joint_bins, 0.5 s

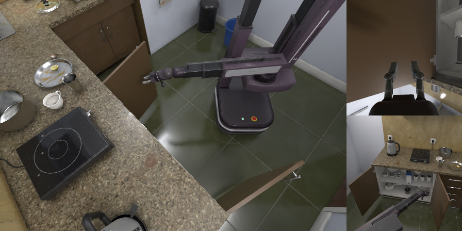R joints 84 99 102 -21 -29 23, 103 -850 220, -8 -89 -45, 100 -9 0, 28. Torso joints 274. Camera 873 -586 1171, -46 -5 -89, -3 100 -4

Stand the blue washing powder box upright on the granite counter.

106 127 127 191 149 58 103 128
